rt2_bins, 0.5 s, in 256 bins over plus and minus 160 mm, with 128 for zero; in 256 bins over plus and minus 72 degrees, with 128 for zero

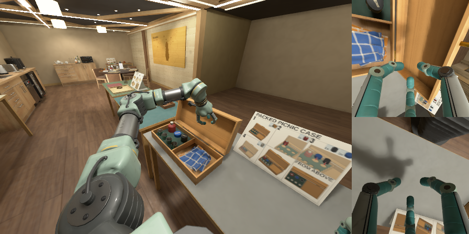R 463 -118 968, -1 0 -100, 16 99 0, 48, tips 0 -32 147, 28 16 147, -28 16 147. L 583 426 1060, 50 -2 -86, 70 60 39, 34, tips 0 25 147, 21 -12 146, -21 -12 146. Base. Head 53 29. Camera 81 74 1416, 52 69 -49, 80 -60 0

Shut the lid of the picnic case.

0 128 128 128 128 128 128 169 128 128 128 128 128 128 128 128 128 151 171 156 148 111 104 194 128 128 128 128 128 128 128 128 128 128 128 128 128 128
